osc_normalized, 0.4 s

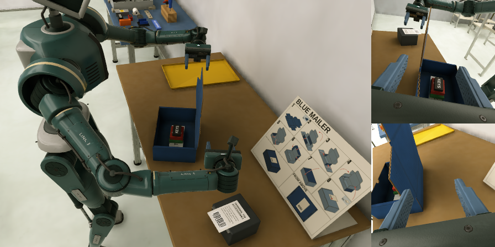R 557 -243 1049, 8 94 -33, 100 -8 0, 65. L 506 141 1132, -11 -97 -21, -99 11 0, 75. Base. Camera 372 -944 1763, 7 75 -66, 100 -5 4

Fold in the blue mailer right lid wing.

[0.000, 0.000, 0.000, 0.000, 0.000, 0.000, -0.18, 0.009, -0.460, -0.053, -0.032, 0.007, -0.001, 0.39, 0.000, 0.000, 0.000]
